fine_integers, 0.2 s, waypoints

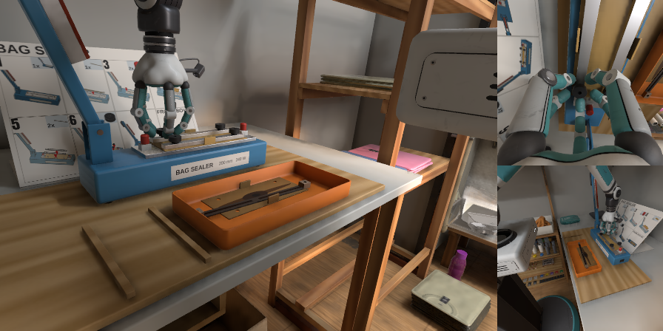R 627 234 114, 0 0 -100, -72 69 0, 35, tips 0 -26 147, 25 -8 147, 15 20 146, -15 21 147, -25 -8 147. Base. Camera 34 494 264, 72 -61 -33, -63 -78 6
62699,23411,11371,12300,-28872,-1,3539,0,-2587,14680,2515,-838,14670,1507,2043,14649,-1524,2085,14651,-2459,-798,14675,0,0,0

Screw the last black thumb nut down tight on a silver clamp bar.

62689,23425,11428,18678,-25201,15,3483,0,-2435,14682,2358,-789,14672,1421,1955,14656,-1430,1999,14654,-2304,-743,14676,-4,14,-1
